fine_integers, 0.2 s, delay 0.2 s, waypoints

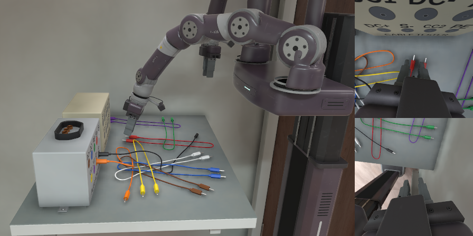R 192 -349 235, 4 2 -100, 30 -95 -1, 25. L 522 -162 50, 30 -6 -95, -19 -98 0, 26. Base. Camera 465 989 524, -10 -93 -34, -99 10 4
19153,-34876,23467,-30867,-4703,-664,2486,52247,-16173,5002,30579,-2915,4768,2579,0,0,0

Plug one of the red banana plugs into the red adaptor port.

19203,-34887,23475,-30869,-4706,-665,2486,50960,-15852,3613,30532,-3143,4714,2483,0,1,0
